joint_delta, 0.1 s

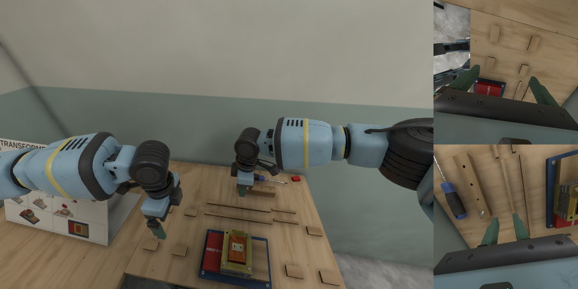R joints 118 21 -110 88 96 -73 -15, 523 -93 92, -1 -1 -100, -99 17 1, 30. L joints 110 38 -93 119 85 -87 -17, 409 135 132, 0 0 -100, 99 -15 0, 106. Torso joints 440. Head 0 38. Camera 181 0 564, 79 0 -62, 0 -100 0

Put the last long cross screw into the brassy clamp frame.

R482482501396514498416500
